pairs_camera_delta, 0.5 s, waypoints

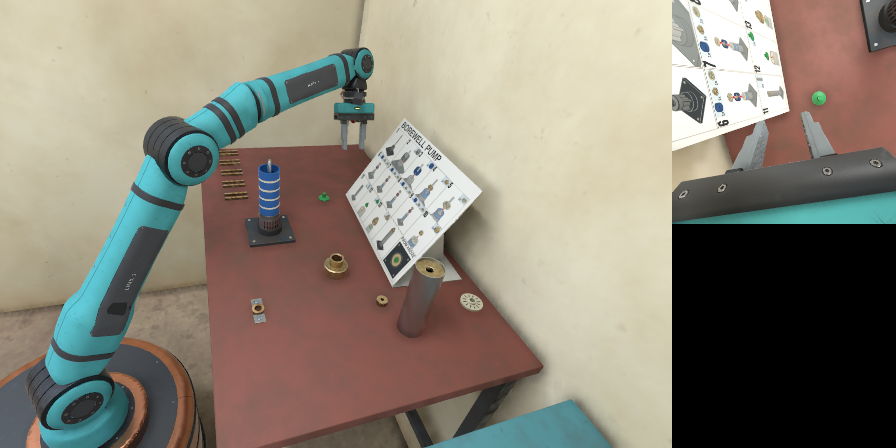R 52 -238 1103, -1 95 32, -95 8 -29, 43. Camera 624, 11 -81 -58

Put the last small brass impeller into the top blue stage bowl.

position x=+59 y=+48 z=+135 rotation rx=-1.0 ry=-28.7 rz=-25.1 grip=-3
